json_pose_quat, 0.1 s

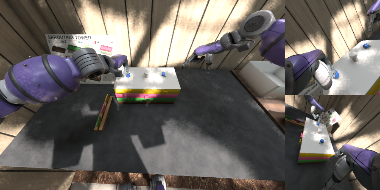R 513 -364 188, 0 0 -100, 76 65 0, 71, tips 15 -12 123, 15 105 124, 6 43 75, -10 40 66. L 574 -20 172, 25 -24 -94, -83 45 -34, 0, tips 21 -44 80, 17 -49 125, 6 -44 74, -10 -40 66. Base. Camera 168 -16 480, 61 -13 -78, -21 -98 0
{"right": {"position": [0.513, -0.364, 0.188], "rotation": [0.002, 0.416, 0.909, -0.001], "gripper": 0.071, "thumb": [0.015, -0.012, 0.123], "index": [0.015, 0.105, 0.124], "middle": [0.006, 0.043, 0.075], "ring": [-0.010, 0.040, 0.066]}, "left": {"position": [0.574, -0.020, 0.172], "rotation": [0.048, -0.497, 0.849, -0.172], "gripper": 0.000, "thumb": [0.021, -0.044, 0.080], "index": [0.017, -0.049, 0.125], "middle": [0.006, -0.044, 0.074], "ring": [-0.010, -0.040, 0.066]}, "base": [0.000, 0.000, 0.000]}

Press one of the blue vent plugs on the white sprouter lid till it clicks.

{"right": {"position": [0.514, -0.364, 0.188], "index": [0.015, 0.106, 0.124], "middle": [0.007, 0.043, 0.075], "ring": [-0.010, 0.041, 0.066]}, "left": {"position": [0.574, -0.020, 0.163], "rotation": [0.046, -0.498, 0.850, -0.167], "index": [0.017, -0.045, 0.123], "middle": [0.006, -0.043, 0.075]}}
